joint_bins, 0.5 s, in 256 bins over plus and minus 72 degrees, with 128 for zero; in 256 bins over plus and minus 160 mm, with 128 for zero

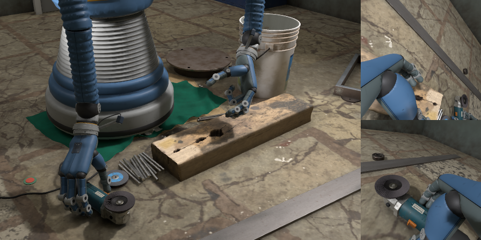R joints 51 2 1 47 42 37 22, 572 -386 34, 25 13 -96, 48 -88 0, 102, tips 27 11 197, 37 139 200, 7 138 199, -22 140 194. L joints 57 37 48 67 -124 26 130, 555 195 244, -8 -95 -31, -72 -16 68, 116, tips 26 -3 198, 42 -146 200, 11 -146 200, -18 -64 106. Torso joints 18. Camera 1627 -858 976, -68 54 -49, 61 79 1

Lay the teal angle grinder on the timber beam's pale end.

128 127 132 123 144 128 117 166 128 128 128 128 128 128 128 128 128 128 126 128 128 128 128 128 128 128 128 194 128 128 128 128 128 128 128 128 128 128 128 128 128
